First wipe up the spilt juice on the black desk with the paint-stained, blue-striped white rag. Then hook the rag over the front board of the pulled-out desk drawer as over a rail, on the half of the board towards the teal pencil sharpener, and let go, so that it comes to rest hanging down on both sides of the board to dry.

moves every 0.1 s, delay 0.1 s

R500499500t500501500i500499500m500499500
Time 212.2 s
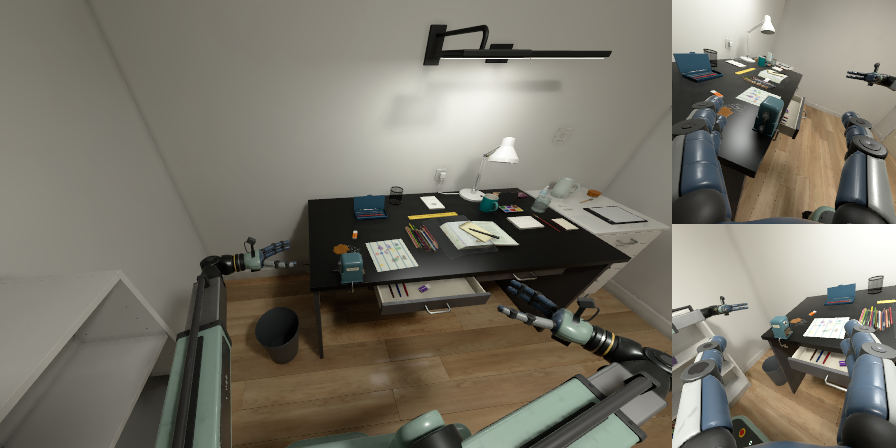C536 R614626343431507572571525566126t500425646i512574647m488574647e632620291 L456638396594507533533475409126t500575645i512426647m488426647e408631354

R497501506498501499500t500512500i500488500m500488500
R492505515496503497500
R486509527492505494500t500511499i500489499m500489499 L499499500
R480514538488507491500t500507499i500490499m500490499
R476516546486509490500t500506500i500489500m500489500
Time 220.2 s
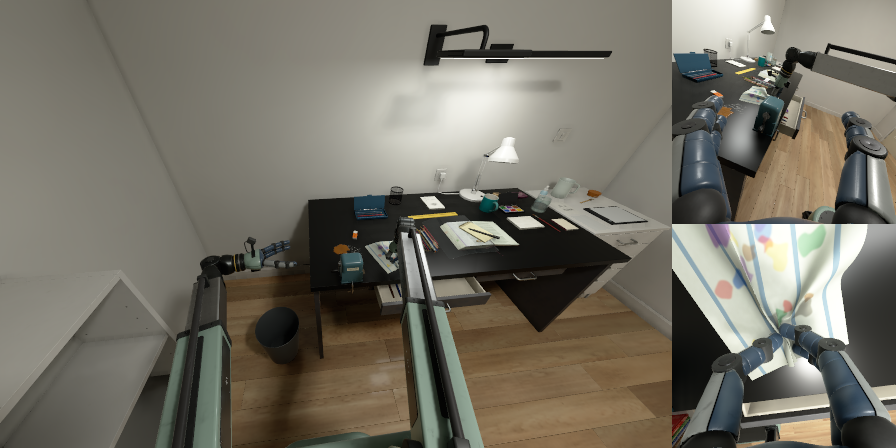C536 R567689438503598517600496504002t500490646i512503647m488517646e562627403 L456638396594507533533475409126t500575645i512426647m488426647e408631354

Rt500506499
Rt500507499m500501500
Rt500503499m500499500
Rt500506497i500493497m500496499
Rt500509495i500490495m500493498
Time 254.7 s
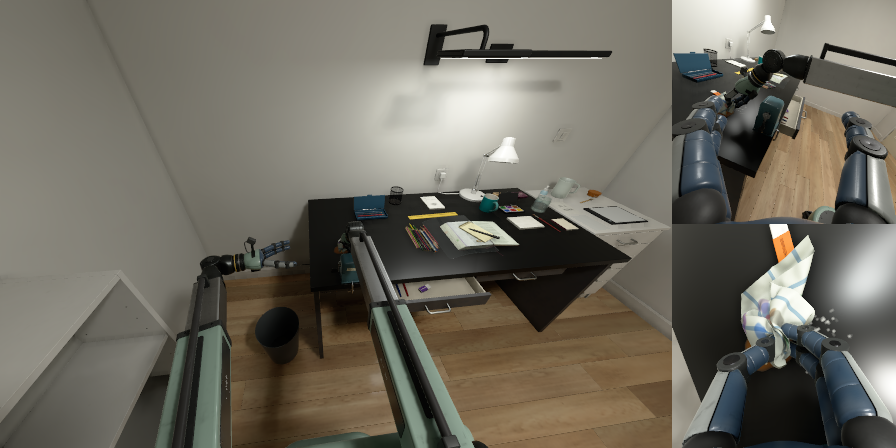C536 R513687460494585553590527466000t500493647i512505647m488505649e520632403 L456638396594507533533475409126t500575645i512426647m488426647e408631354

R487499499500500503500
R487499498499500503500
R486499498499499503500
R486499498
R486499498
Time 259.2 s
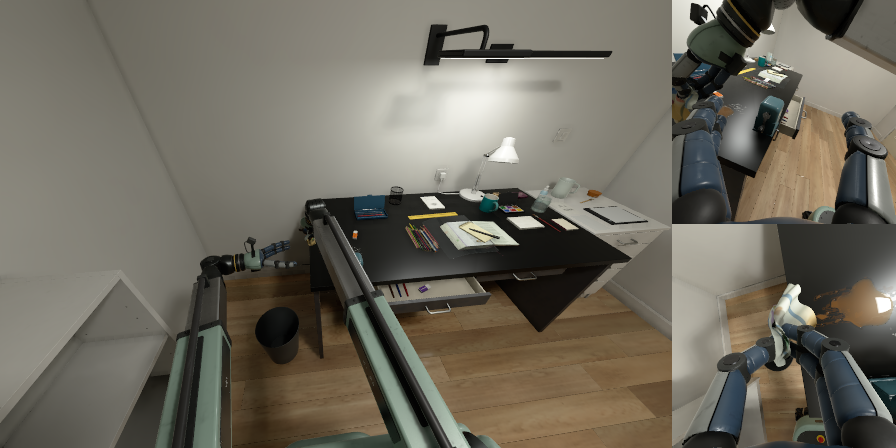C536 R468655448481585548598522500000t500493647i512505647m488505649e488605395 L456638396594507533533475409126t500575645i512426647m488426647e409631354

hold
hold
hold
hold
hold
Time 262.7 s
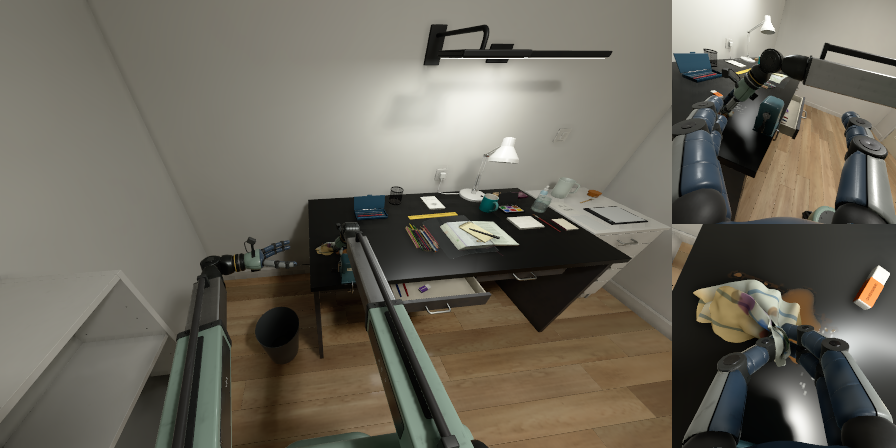C536 R504687458485585551588488546000t500493647i512504647m488504649e516632402 L456638396594507533533475409126t500575645i512426647m488426647e409631354

R512499501500500499500
R513499501
R513499502500501499500
R513499502
R513499501
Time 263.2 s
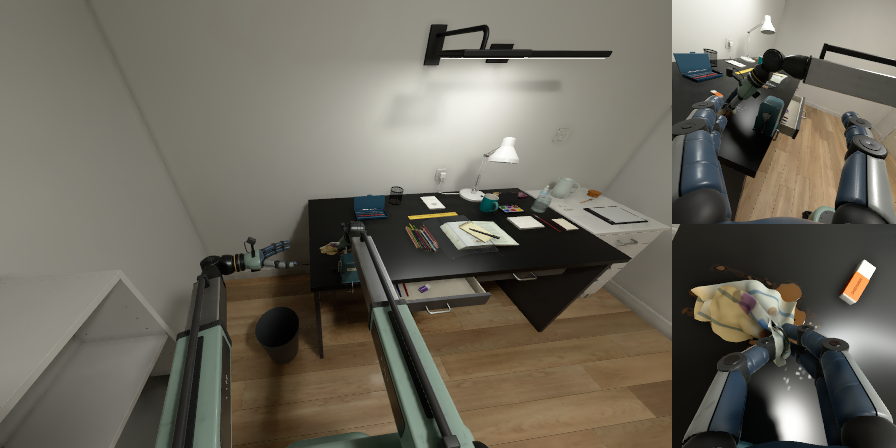C536 R509687459486585551588487545000t500493647i512504647m488504649e520632403 L456638396594507533533475409126t500575645i512426647m488426647e408631354

R513499501
R513499501
R513500501500501500500
R513500501
R513500501500501501500
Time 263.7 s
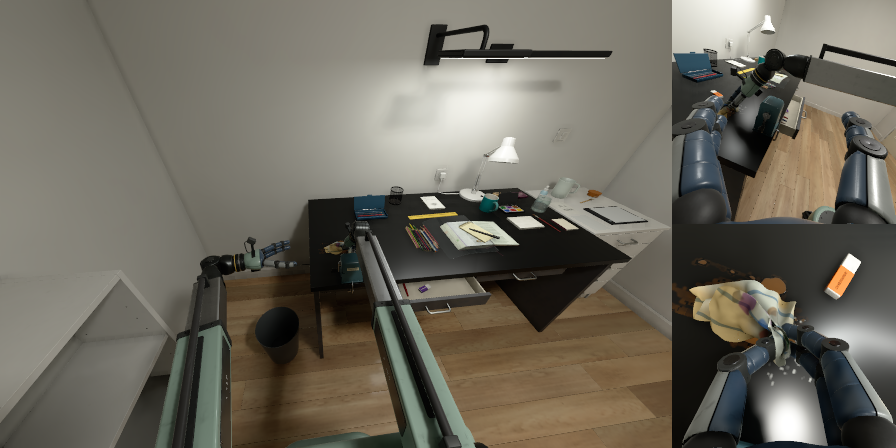C536 R515687460487585551588487545000t500493647i512504647m488504649e525632404 L456638396594507533533475409126t500575645i512426647m488426647e408631354

R513499501
R513499500501501501500
R513499500
R513499500
R513499500500501500500
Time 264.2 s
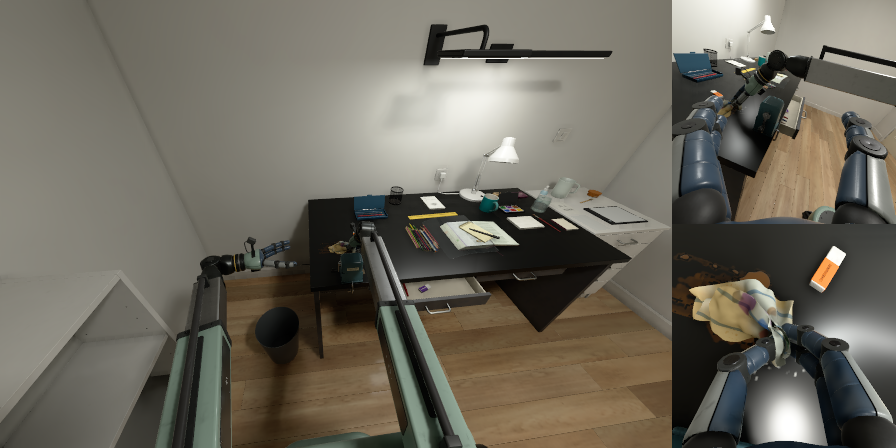C536 R520687460486585552589488544000t500493647i512504647m488504649e530633404 L456638396594507533533475409126t500575645i512426647m488426647e408631354

R513499500
R513499500500502501500
R514499499500502501500
R515499499500502501500
R515499498500502500500
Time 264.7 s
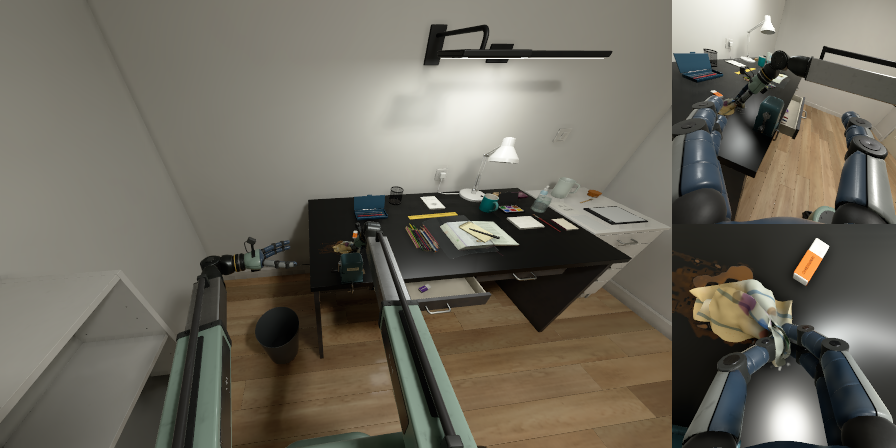C536 R526687460487585552590489542000t500493647i512504647m488504649e534633404 L456638396594507533533475409126t500575645i512426647m488426647e408631354

R514499498500503500500
R514499498
R514499498500503500500
R515498498
R514498498499503500500
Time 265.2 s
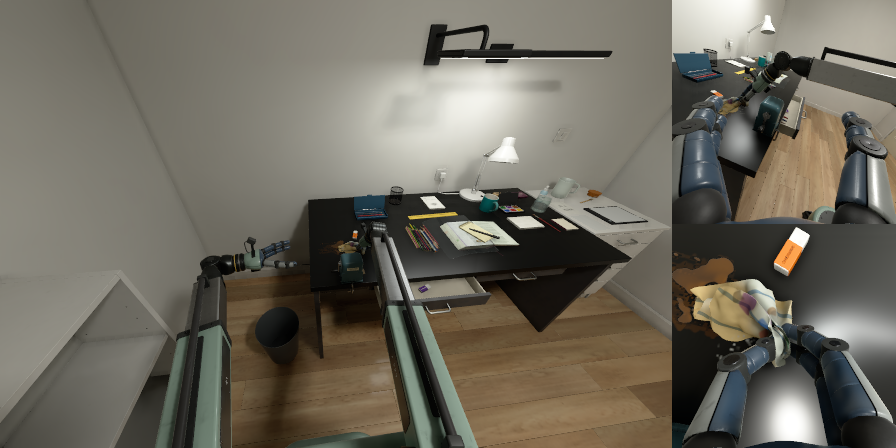C536 R532687459489585552592489538000t500493647i512504647m488504649e539633403 L456638396594507533533475409126t500575645i512426647m488426647e408631354

R514496497
R514494497499503501500
R515491496499504501500
R515486495498506501500
R515481494497507501500
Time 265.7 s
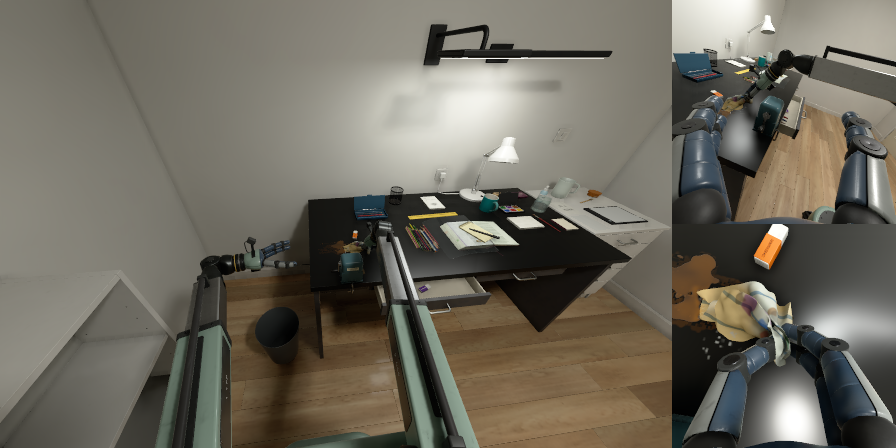C536 R539685458490585552593490534000t500493647i512504647m488504649e543631402 L456638396594507533533475409126t500575645i512426647m488426647e408631354

R514477494497507501500
R513474494496507501500
R510469494496507501500
R508464494496508501500
R505456493496509501500
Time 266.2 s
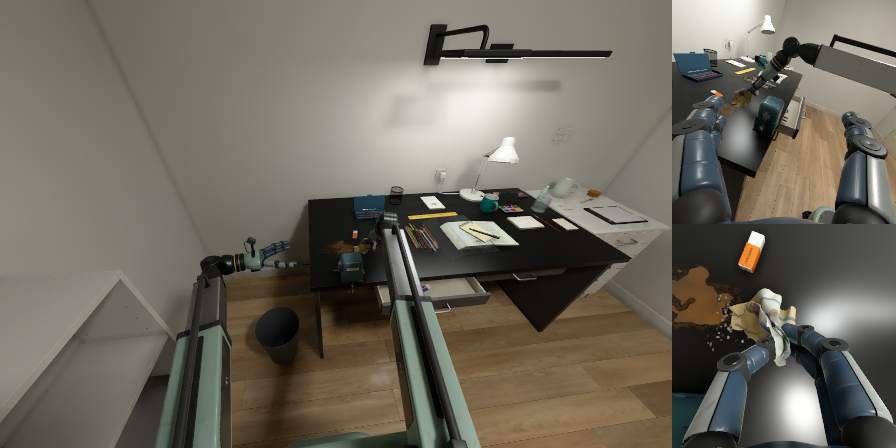C536 R544675456494588548597493525000t500493647i512504647m488504649e546622401 L456638396594507533533475409126t500575645i512426647m488426647e408631354

R503451494495510500500
R501455494495509500500
R500464496496507500500
R500479497
R499489499
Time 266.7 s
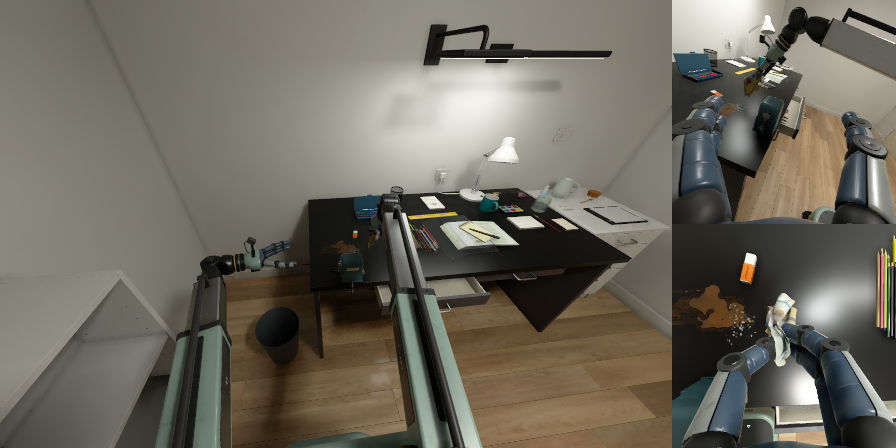C536 R545657453499590543599495512000t500493647i512504647m488504649e545605402 L456638396594507533533475409126t500575645i512426647m488426647e408631354

hold
hold
hold
hold
hold
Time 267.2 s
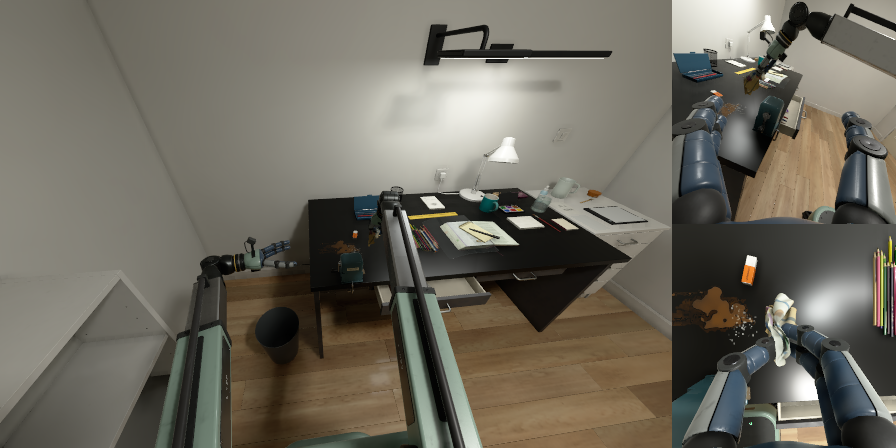C536 R545656453500591542599495512000t500493647i512504647m488504649e544603402 L456638396594507533533475409126t500575645i512426647m488426647e408631354

hold
hold
hold
hold
hold
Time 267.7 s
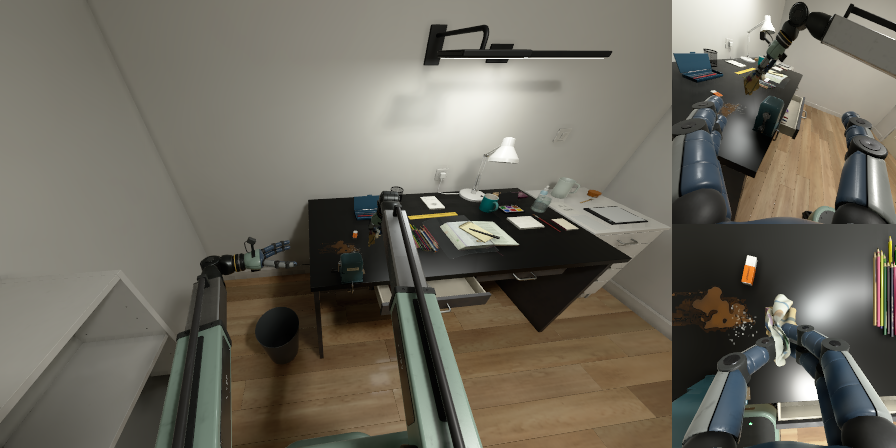C536 R545656453500591542599495512000t500493647i512504647m488504649e544603402 L456638396594507533533475409126t500575645i512426647m488426647e408631354

hold
hold
hold
hold
R501497498500497499500 L509498503502500501500t500497500i500504500m500504500
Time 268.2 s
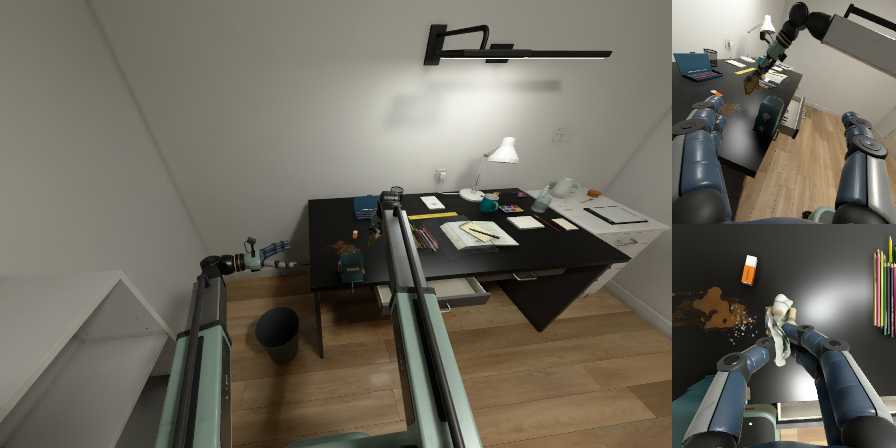C536 R545656453500591542599495512000t500493647i512504647m488504649e544603402 L456638396594507533533475409126t500575645i512426647m488426647e408631354

R502494496501493498500 L520497506504499502500t500488500i500512500m500512500
R503489493501487497500 L529496509506499504500t500488500i500512500m500512500
R503487491501483497500 L533496509507499504500t500490500i500511500m500511500
R503484490501480496500 L534496510507499504500t500493500i500511500m500511500
R504484489501479495500 L534496510507499504500t500494500i500511500m500511500
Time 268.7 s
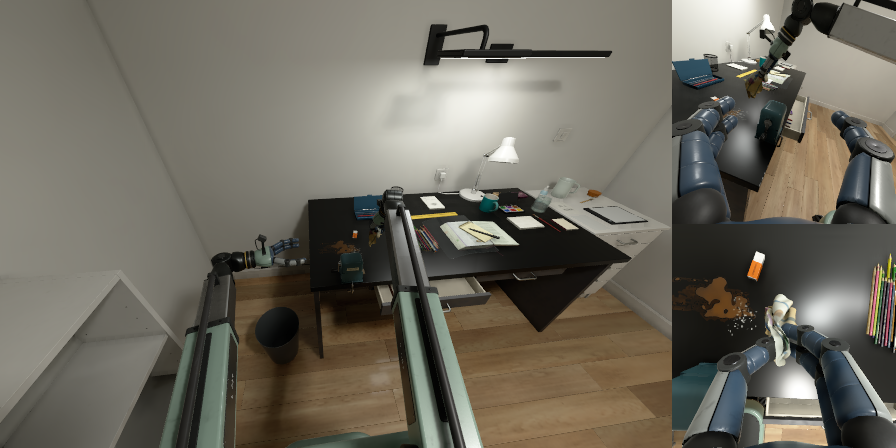C536 R546653451496590543596491527000t500493647i512504647m488504649e546601400 L466637399594509534535483408105t500562646i512440647m488440647e415629355

R504483489501478495500 L533495511507499504500t500494500i500511500m500511500
R504484489501478495500 L534495511507499504500t500494500i500511500m500511500
R503483489501477495500 L534496511507499504500t500493500i500511500m500511500
R503483489501478495500 L534496510507499504500t500492500i500511500m500511500
R504483489501478495500 L534496510507498504500t500491500i500512500m500512500
